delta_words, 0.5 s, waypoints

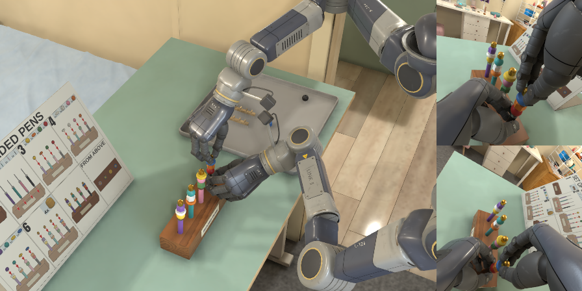R -18 953 945, 0 100 1, -77 1 -64, 5, tips 15 36 125, 24 56 126, 7 56 126, -10 40 61, -21 40 56. L -17 1026 943, -69 58 44, 54 0 84, 5, tips 15 -37 125, 21 -56 126, 4 -58 125, -12 -52 122, -27 -53 109. Base. Camera 1111, 0 70 72, 100 0 0

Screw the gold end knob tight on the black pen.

R right 1 near 1 tipnear 1 cw 43 close 5t501506498i499497499m500497499r500500500l501499501 L right 0 tipaway 0 close 5t502483494i499510496m501508497r500500500l498500500 B500500500
